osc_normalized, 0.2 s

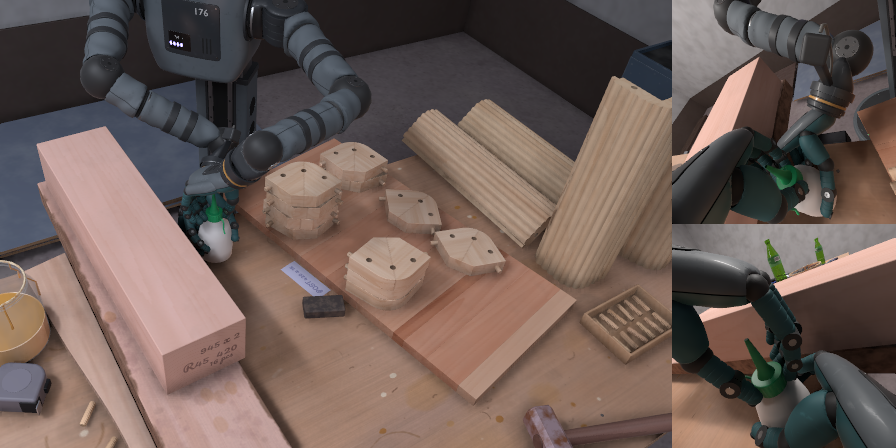R 472 177 40, 60 61 -52, 72 -69 1, 45, tips 30 13 123, 24 69 125, 6 76 123, -10 44 54, -22 42 51. L 461 172 104, 2 -1 -100, 24 97 0, 16, tips 30 -33 123, 21 -69 125, 3 -59 124, -12 -60 122, -28 -62 109. Camera 1313 502 921, -74 -9 -67, -21 97 10

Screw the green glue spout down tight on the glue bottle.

[0.006, 0.001, 0.000, 0.000, 0.000, 0.000, 0.37, 0.000, 0.000, 0.000, 0.000, 0.000, 0.000, 0.000, 0.000, 0.000, 0.000, 0.000, 0.000, 0.000, 0.000, 0.000, 0.000, 0.000, 0.000, -0.007, 0.008, -0.065, 0.97, 0.000, 0.000, 0.000, 0.000, 0.000, 0.000, 0.000, 0.000, 0.000, 0.000, 0.000, 0.000, 0.000, 0.000, 0.000]
